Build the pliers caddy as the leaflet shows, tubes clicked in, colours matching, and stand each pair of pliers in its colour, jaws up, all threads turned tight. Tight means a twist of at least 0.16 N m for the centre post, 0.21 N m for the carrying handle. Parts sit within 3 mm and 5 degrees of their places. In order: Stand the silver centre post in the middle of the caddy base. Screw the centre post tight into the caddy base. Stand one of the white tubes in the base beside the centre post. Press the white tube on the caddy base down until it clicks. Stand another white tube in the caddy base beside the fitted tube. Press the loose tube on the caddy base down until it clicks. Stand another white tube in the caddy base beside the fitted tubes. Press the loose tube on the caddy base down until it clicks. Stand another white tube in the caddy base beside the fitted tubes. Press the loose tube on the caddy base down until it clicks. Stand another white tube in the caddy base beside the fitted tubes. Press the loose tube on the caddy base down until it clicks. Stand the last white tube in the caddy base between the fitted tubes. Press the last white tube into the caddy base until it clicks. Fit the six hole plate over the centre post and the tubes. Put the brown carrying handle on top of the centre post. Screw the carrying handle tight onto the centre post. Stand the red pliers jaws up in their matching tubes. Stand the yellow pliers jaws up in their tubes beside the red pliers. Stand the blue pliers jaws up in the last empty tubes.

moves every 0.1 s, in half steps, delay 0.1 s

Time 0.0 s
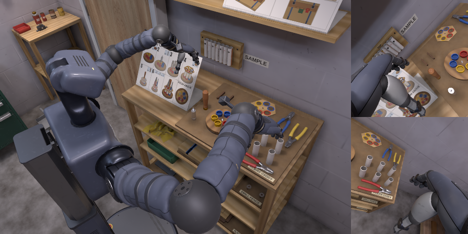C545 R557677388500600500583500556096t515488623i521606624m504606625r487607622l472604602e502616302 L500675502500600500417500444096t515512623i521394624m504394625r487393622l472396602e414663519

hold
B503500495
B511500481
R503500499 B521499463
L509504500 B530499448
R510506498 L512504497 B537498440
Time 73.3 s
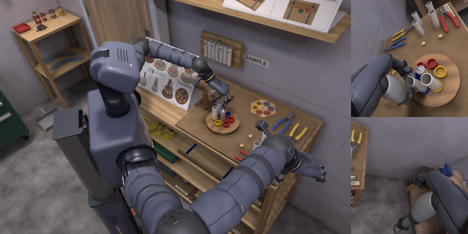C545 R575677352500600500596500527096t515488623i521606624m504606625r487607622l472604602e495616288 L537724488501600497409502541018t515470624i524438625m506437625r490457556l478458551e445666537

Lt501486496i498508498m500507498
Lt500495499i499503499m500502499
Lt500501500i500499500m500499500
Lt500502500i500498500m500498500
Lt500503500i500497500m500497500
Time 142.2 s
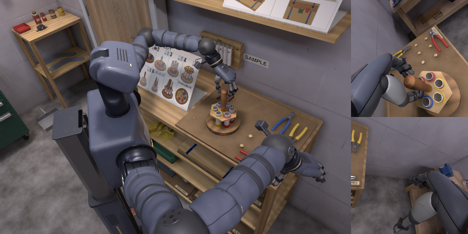C545 R575677352500600500596500527096t515488623i521606624m504606625r487607622l472604602e495616288 L541698479499600500412499547037t515479624i524428625m506427625r490460561l478460555e453650534

L500500500500416500500r500500502l501501504e508472493
L500498500500414500500r500500502
L501498498500410500500r500500502e543462478
L503500499500404500500r500500502l500500501
L503500499500396500500r500500502
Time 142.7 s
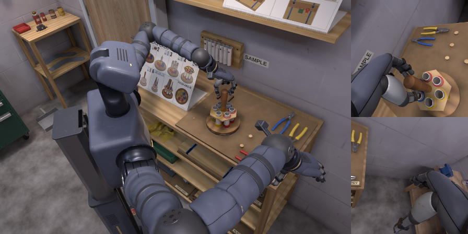C545 R575677352500600500596500527096t515488623i521606624m504606625r487607622l472604602e496616288 L541698479500600499405500467037t516479624i524428625m506427625r490460565l479461559e461642529

L503500499502392501500e590462445
L502500501502392501500
L500500500501394503500t499495500i500505500m500505500e584478438
L498502499501396503500e573470433
L498500499501418503500t500495500i500505500m500505500e551460438
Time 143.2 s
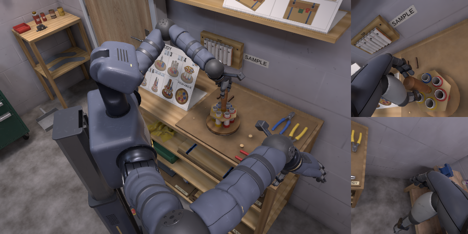C545 R575677352500600500596500527096t515488623i521606624m504606625r487607622l472604602e495616288 L541699479500600500475500403030t515476624i524431625m506431625r490460566l479461560e483634514

L498498499500458500500t500501500i500505500m500505500
L498498499500488500500t500501500i500505500m500505500
Li500505500m500499500
Lt501494499i499502499m500502499
L501502498499512502500t501488497i499504498m500504498r500500498l500500498
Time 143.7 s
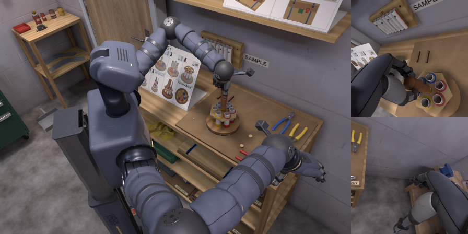C545 R575677352500600500596500527096t515488623i521606624m504606625r487607622l472604602e496616288 L541698479500600500492500400026t515475624i524435625m507434625r490460566l479461559e486631509

L501502498500538500500r500500497l501500497
L498500499500566500500t500491498r500500497e457498535
L499500502498588499500i499506499m500505499r500500497l501499497
L499500502498602499500r500500497e420516562
L499500502500606500500t500489498m500505498r500500497l500500498
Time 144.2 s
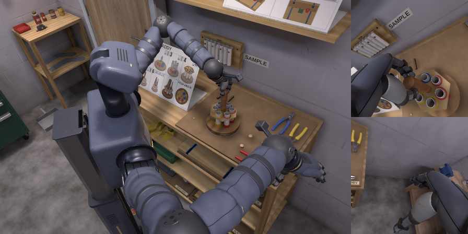C545 R575677352500600500596500527096t515488623i521606624m504606625r487607622l472604602e496616288 L541699479500600499435499424024t515474624i524436625m507434625r490460561l479460555e473632520

L498500499500606500500t500487497i499506498m499506498r500500497l500500498
L500500500500604500500t500486497i499507498l500500498e419542550
L499500502498600499500r500499498l500499498
L499500502498590499500m500506498r500499498l500499498
L501500503498582499500t499487497e466526517
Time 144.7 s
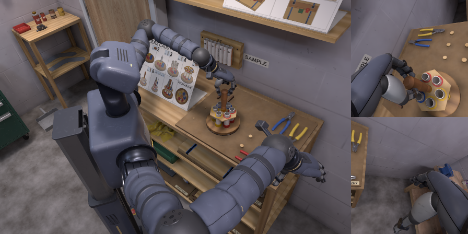C545 R575677352500600500596500527096t515488623i521606624m504606625r487607622l472604602e495616288 L541699478499600500400499508023t516474624i524436625m506435625r491459558l479459552e455643532

L501500503498580499500
L501500503498580499500r499499499l500499499
L501500503498580499500e517548506
L501500503499586502500e537562502
L501500503499592502500t498487497r500498499
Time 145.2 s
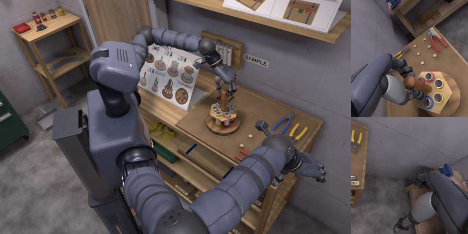C545 R575676351500600500596500527096t515488623i521606624m504606625r487607622l472604602e495616288 L541698478500600501433499575023t516473624i524435625m506434625r490459556l478458551e456653534

L504500502497590501500
L502500501497582501500t498489497i499507498m500506498
L502498501499568502500t499495499i500503499m500502499r500501500
L499498502499550502500t500501500i500499500m500499500
L500498500499506502500t500502500i500498500m500498500
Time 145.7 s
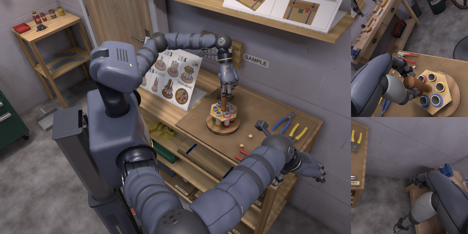C545 R575677352500600500596500527096t515488623i521606624m504606625r487607622l472604602e495616288 L541698479501600500495500600025t516474624i524434626m506433625r490458556l478458551e469658529

L500498500499454502500t500503500i500497500m500497500
L497498501500418500500t500504500i500497500m500496500e438488524
L496498500500404500500t500504500i499494500m500495500r500501503l500501501
L498498499500404500500t499502500l501502505
L501500498498410499500t499501500i500497500r500501507l500501504
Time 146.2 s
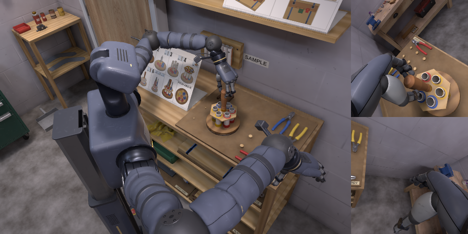C545 R575676352500600500596500527096t515488623i521606624m504606625r487607622l472604602e495616288 L540698479500600501433499574036t516479624i524428626m506428625r490459558l478459552e456655534

L501500498498412499500l501502504e471476504
L501500498499414502500r500501504l500501504
L500498500500414500500r500500502l501501504
L500500500500410500500r500500502l500500502e528494491
L500498500500404500500r500500502l500500501
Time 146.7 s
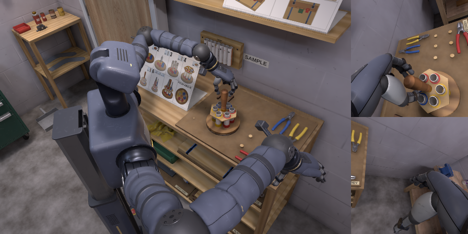C545 R575677352500600500596500527096t515488623i521606624m504606625r487607622l472604602e496616288 L540698479500600500400500503037t515479624i524427626m506427625r490460564l479461559e455650533

L503500499500398500500l500500501
L503500499500394500500
L501500498502392501500e590458449
L500500500501392503500
L500498500501394503500t500495500i500506500m500505500e582456433
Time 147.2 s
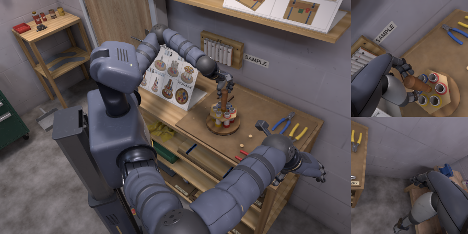C545 R575677352500600500596500527096t515488623i521606624m504606625r487607622l472604602e496616288 L541698479501600499441500419037t515479624i524427626m506427625r490460566l478461560e476643522

L500502500501396503500e567432423
L500498500502420501500t500495500i500506500m500505500e545434433
L500496500502462501500t500496500i500506500m500505500
Lt500501500i500506500m500505500
Lt500498499i499503499m500501499
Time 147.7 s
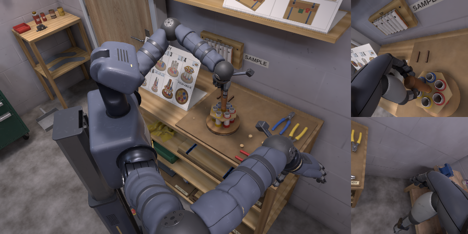C545 R575677351500600500596500527096t515488623i521606624m504606625r487607622l472604602e495616288 L541698479500600500493500400026t515475625i525435626m506434626r490460566l478461560e485633510

Lt501491498i499503499m500502499r500499499l500499499
Lt501484496i499505498m500503498r500500497l501500497
L499500497500504500500t501484496i499506498m500505498l501499497
L498500499500526500500i499508498m500506498r500500497
L499500502500554500500m500507498r500500497l501500498e465496528
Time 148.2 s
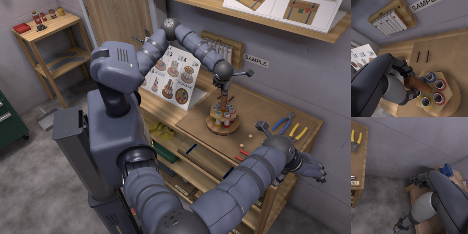C545 R575677351500600500596500527096t515488623i521606624m504606625r487607622l472604602e495616288 L541698478500600500485500401024t515473624i524434626m506434625r490460563l479460557e484633511

L499500502498580499500r500500497l500500498
L499500502498598499500r500500497l500500498
L500500500500606500500e415522564
L500500500500606500500r500499497l500499498
L498500499500604500500
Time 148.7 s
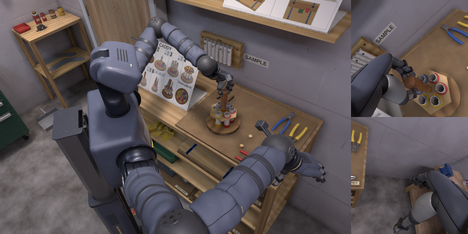C545 R575676352500600500596500527096t515488623i521606624m504606625r487607622l472604602e495616288 L541698479499600500414500449023t515473624i524435626m506435625r491460559l479460554e466637526

L498500499500602500500e425542542
L500500500498596499500r499499499l500499498
L499500502498588499500
L499500502498582499500e477522511
L500500500499580502500r500499499
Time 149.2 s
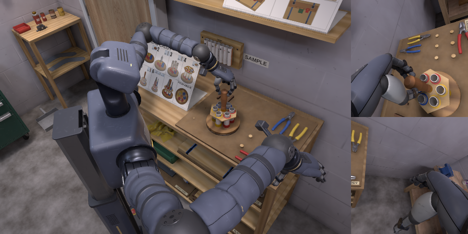C545 R575677352500600500596500527096t515488623i521606624m504606625r487607622l472604602e495616288 L541698479500600500408500539023t516473624i524435626m506435625r490458557l478458551e452646533

L500500500499580502500e511536505
L500500500499584502500e530560503
L499500502497592501500
L500500500498592499500
L498500499500586500500
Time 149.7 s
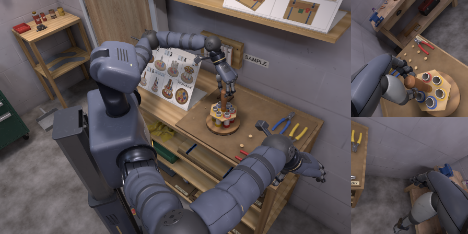C545 R575677352500600500596500527096t515488623i521606624m504606625r487607622l472604602e495616288 L541698479500600500457500590023t516473624i524435626m506435625r490458556l478458551e461656532

L498500499500572500500t500492499i499505499m500503499
L499500497500556500500t500499500i500501500m500501500
L499500497500520500500t500501500i500498500m500499500
L498500499502468501500t500502500i500497500m500497500
L497500501502428501500t500503500i500496500m500495500
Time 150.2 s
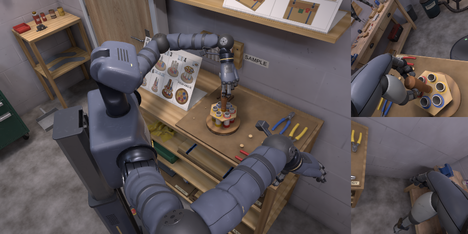C545 R575677352500600500596500527096t515488623i521606624m504606625r487607622l472604602e496616288 L541698478499600500484500599028t515476624i524433626m506433625r490458556l478458551e467658530

L497498501501406498500t500504500i500493500m500494500r500501502l500501501
L498498499501402498500t500503500r500501504l500501503e436478519
L501498498498408499500i499497500l500501503
L501498498498412499500r500501506l501501505
L501500498500414500500r500501505
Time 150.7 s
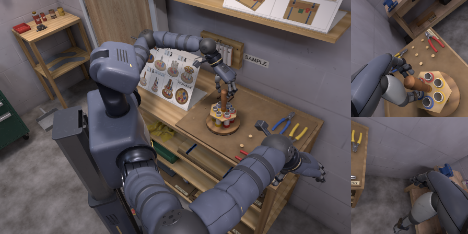C545 R575677351500600500596500527096t515488623i521606624m504606625r487607622l472604602e495617288 L541698478500600500415500553037t515479624i524427626m506427625r490459561l478460555e454654534

L500500500500414500500r500501505l500500503
L500500500500412500500r500500502l500500502e523490493
L500500500500406500500r500500502l500500502
L503500499500398500500
L503500499500394500500
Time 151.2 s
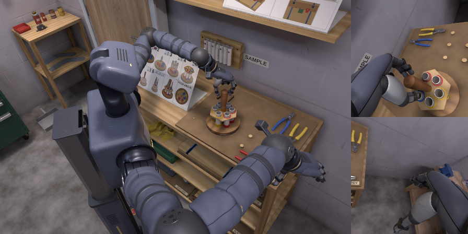C545 R575677352500600500596500527096t515488623i521606624m504606625r487607622l472604602e495616288 L540698478500600499404500471037t515479624i524427626m506427625r490460566l478460559e461650531

L503500499502394501500l501501501e588462453
L500500500501392503500
L500498500501392503500t500495500i500507499m500505500e584454433
L501500498501396503500e568428426
L500498500502412501500t500495500i500506500m500505500e550424426
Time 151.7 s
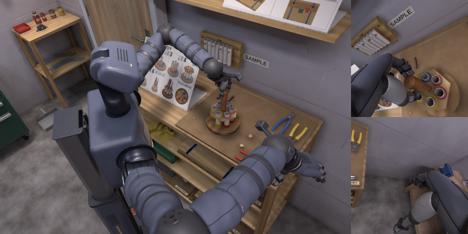C545 R575677352500600500596500527096t515488623i521606624m504606625r487607622l472604602e495616288 L541698478500600499471499404029t515476624i524432625m506431625r490460566l479461560e483638516

L498498499502450501500t500495500i500505500m500505500
Li500499500m500505500
L497500501499498502500t500498500m501500500
Lt500495499i499505499m500503499r500500499l500500499
L500500500500500500500t500489497i499508499m500505498r500500497l500500498
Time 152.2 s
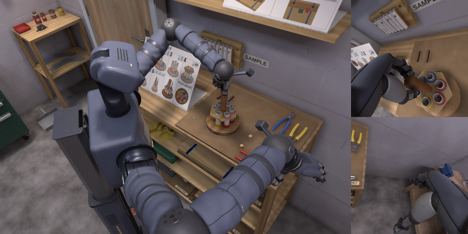C545 R575677352500600500596500527096t515488623i521606624m504606625r487607622l472604602e495616288 L541698478500600500493500400025t516474625i524433626m506433626r490460566l479461559e486633510

L501500498500508500500t500487496i499508498m500507497l501500497e495494502
L500500500500532500500r500500497e480494515
L499500502500560500500t500486497i499509498m500507498r500500497l501500497
L497500501498584499500t501486496r500500497
L498500499498600499500t501485496r500500497l500500498e424514559
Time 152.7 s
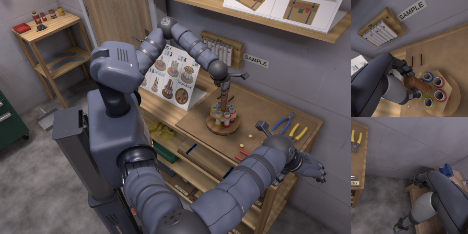C545 R575677351500600500596500527096t515488623i521606624m504606625r487607622l472604602e496616288 L541698478500600500454500411024t515473624i524434626m506434625r490460561l480461555e478633517

L500500500500606500500m499507497r500500497l500500498
L500500500500608500500l500500498
L498500499498606499500r500499497l500499498e414538550
L498500499498602499500
L500500500501594498500
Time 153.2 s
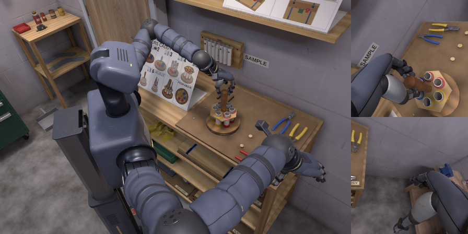C545 R575676352500600500596500527096t515488623i521606624m504606625r487607622l472604602e495616288 L541698478499600500401499489023t516472624i524434626m505434625r491460557l479460552e457642531

L500500500500586500500r499499499l500499499
L500500500500582500500
L500500500498580499500
L500498500498580499500t500485496r500498499l500499499e514538504
L501498498500586500500e533554500
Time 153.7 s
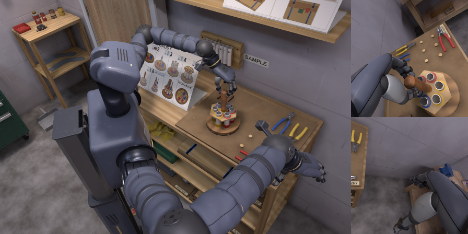C545 R575677352500600500596500527096t515488623i521606624m504606625r487607622l472604602e495616288 L541698479499600500421500561023t516472624i524434626m505434625r490458556l478459551e454650534

L501500498500594500500
L501500498500592500500
L499500497501584498500t500486496m501506498
L499500497501570498500t500493498i499504499m500503499
L501500498500552500500t501500500i500499500m499500500
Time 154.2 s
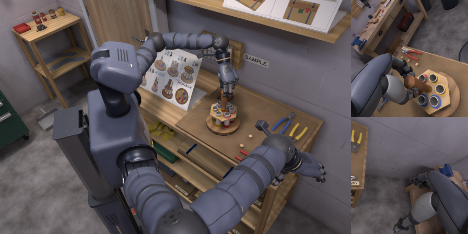C545 R575677352500600500596500527096t515488623i521606624m504606625r487607622l472604602e495617288 L541698478500600500486500599024t515473624i524435626m506434625r490457556l478458551e467658530

L500500500500510500500t500501500i500498500m499498500
L500500500502458501500t499502500i500497500m500496500
L497500501502422501500t499503500i500496500m500495500
L497500501500406500500t500505500i500494500m501495500r500501502l500501502e432482523
L497500501500404500500t500504500r500501504l500501503
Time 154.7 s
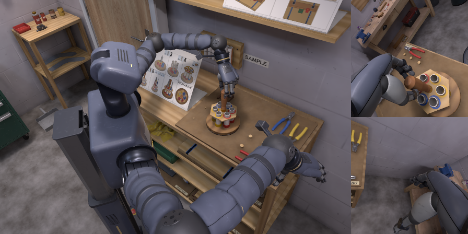C545 R575677352500600500596500527096t515488623i521606624m504606625r487607622l472604602e495617288 L541699479499600500449500586034t515478625i524429626m505429625r490458556l478459551e460657533

L501498498500408500500t500502500r500503505l501502506
L501500498500412500500r500501506l500500504
L501500498500414500500l500500502
L500500500500414500500t500499500i500501500r500499503l500500502
L500500500500410500500r500500502e525492494
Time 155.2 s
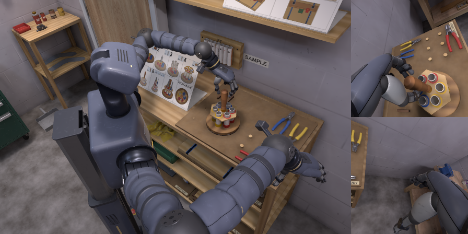C545 R575677352500600500596500527096t515488623i521606624m504606625r487607622l472604602e495617288 L541699479499600500401499513037t515480625i524427626m506427625r490459564l478460557e454652534

L501498498500404500500r500500502
L503500499500398500500l500500501
L503500499502394501500
L501500498502394501500l501500501e590460449
L500500500502392501500
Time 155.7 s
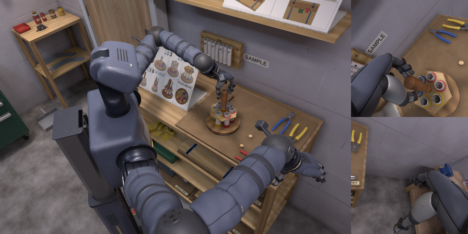C545 R575677352500600500596500527096t515488623i521606624m504606625r487607622l472604602e495616288 L541699478500600499425499434037t515479625i524427626m506427625r490459566l478460559e472647526

L500500500502394501500t500495500i500507500m500505500l501501501e580448434
L498502499501398503500e565424422
L500496500501418503500t500495500i500507499m500505500e543426432
L500496500502456501500t500495500i500507499m500505500
Lt500495500i500502500m500502500
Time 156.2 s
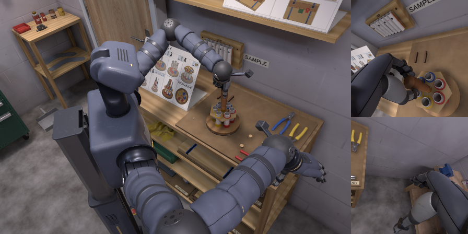C545 R575677351500600500596500527096t515488623i521606624m504606625r487607622l472604602e496616288 L541698478500600500493500400026t515474625i524434626m506432626r490459566l479461559e486633510

Lt500496499i499503499m500502499
Lt501490497i498505498m500504498r500500498l500499498
Lt501485495i498508497m500506497r500500497l500500497
L498500499500504500500i499508498
L498500499500524500500t501488497m500505498r500500497l501500498
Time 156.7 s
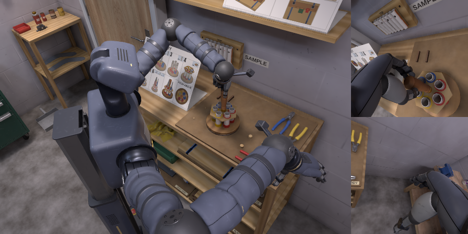C545 R575677351500600500596500527096t515488623i521606624m504606625r487607622l472604602e495616288 L541698478500600500492500400024t515473624i524435625m506433625r490459563l479461557e486633510

L499498502498552499500t501491498i499506499m500505499r500500497l501499498e465496528
L499498502498578499500t500491498l501499498
L497500501500596500500m500504499r500500497l500500498
L498500499500606500500t499488497i499507498m500504498l500500498e418522561
L500500500500608500500t499487497i499508498m500505498r500499497l500500498
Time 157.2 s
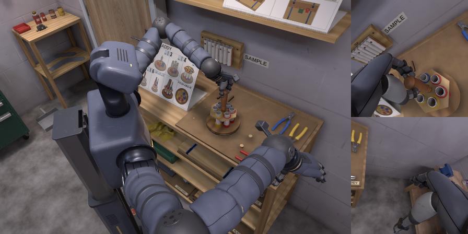C545 R575677352500600500596500527096t515488623i521606624m504606625r487607622l472604602e495616288 L541698478499600500427500432024t516473624i524435626m506434625r490459559l479460554e471635522

L499500502498606499500t500486496m500506498l500499498
L499500502498602499500r499499498e421536542
L499500502498596499500r499499498l500499499
L500498500498588499500l500499499
L502500501498582499500
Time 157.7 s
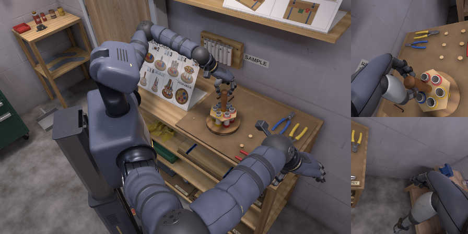C545 R575677352500600500596500527096t515488623i521606624m504606625r487607622l472604602e495616288 L541698478500600500401499517023t516473624i524435626m506434625r490458556l478459551e454644532

L502500501498580499500
L502498501500580500500t499488497m500505499r500499500e511536505
L502498501500584500500t499486496m500506498e528552502
L502500501500592500500e544558496
L500500500500594500500
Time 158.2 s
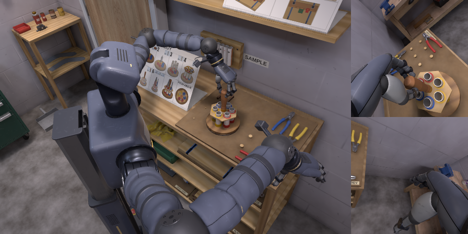C545 R575677352500600500596500527096t515488623i521606624m504606625r487607622l472604602e495616288 L541698478500600500442500581023t516473624i524435626m506434625r490457556l478458551e458656533

L500500500500586500500
L501500498500574500500t499491498i499505499m500503499
L501500498499558502500t500499500i500501500m500501500
L500500500499526502500t500501500i500499500m500499500
L500500500502474501500t500502500i500497500m500497500e481492509
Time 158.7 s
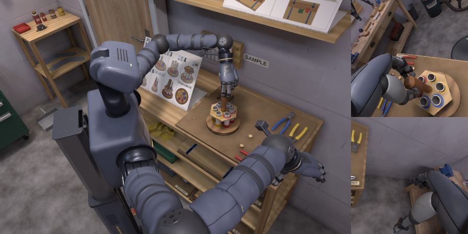C545 R575677352500600500596500527096t515488623i521606624m504606625r487607622l472604602e495616288 L541698478500600499495501600026t517475625i525435626m506434625r490457556l478458551e470660529

L500500500502430501500t499503500i500496500m500496500
L497500501500408500500t499505500i500493500m500495500r500501501l500501501
L497500501500404500500m500496500r500502504e439478518
L500498500500408500500t499502500i499497500r500501503l501502505
L501498498500412500500t499500500r500501507l501501504
